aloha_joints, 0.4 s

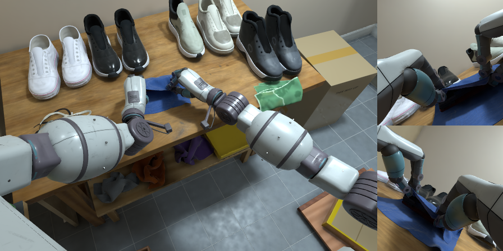R joints 26 12 -24 90 6 -7 11, 769 -15 797, 68 32 -66, 63 20 75, 0, tips 21 47 155, 30 62 155, 6 59 154. L joints 88 37 -122 92 135 59 -43, 793 101 819, 71 -22 -67, -65 16 -74, 0, tips 21 -49 153, 29 -64 155, 6 -59 154. Torso joints 519. Base. Camera 169 220 1495, 50 -25 -83, -43 -90 1
[1.536, 0.647, -2.124, 1.605, 2.353, 1.023, -0.748, 0.00, 0.021, -0.049, 0.153, 0.029, -0.064, 0.155, 0.006, -0.059, 0.154, 0.446, 0.204, -0.412, 1.565, 0.112, -0.124, 0.197, 0.00, 0.021, 0.047, 0.155, 0.030, 0.062, 0.155, 0.006, 0.059, 0.154, 0.519, 0.000, 0.000, 0.000]

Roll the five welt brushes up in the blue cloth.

[1.536, 0.646, -2.125, 1.602, 2.351, 1.023, -0.746, 0.00, 0.022, -0.058, 0.151, 0.030, -0.056, 0.153, 0.006, -0.057, 0.153, 0.446, 0.204, -0.412, 1.565, 0.111, -0.124, 0.197, 0.00, 0.023, 0.069, 0.148, 0.029, 0.053, 0.151, 0.006, 0.055, 0.153, 0.519, 0.000, 0.000, 0.000]
